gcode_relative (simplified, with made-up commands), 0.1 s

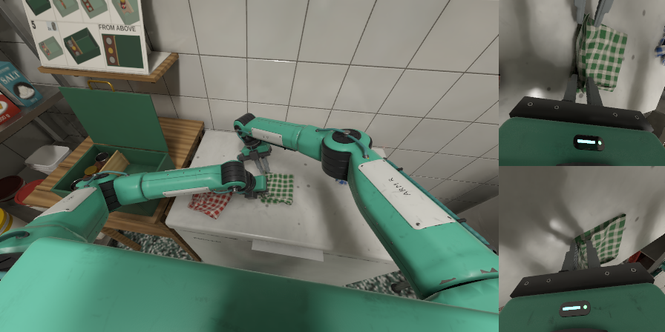R 606 19 27, -31 -42 -85, 0 -89 45, 18. L 496 17 32, 30 -43 -85, -2 -90 44, 18. Base. Head 9 52. Camera 131 13 654, 61 9 -79, 15 -99 0

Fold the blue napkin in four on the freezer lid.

T1 G91 G1 X0.3 Y1.5 Z5.9 A1.0 B-0.3 C0.0 S17.6
T2 G91 G1 X-0.3 Y2.7 Z6.1 A0.4 B0.1 C0.0 S17.6
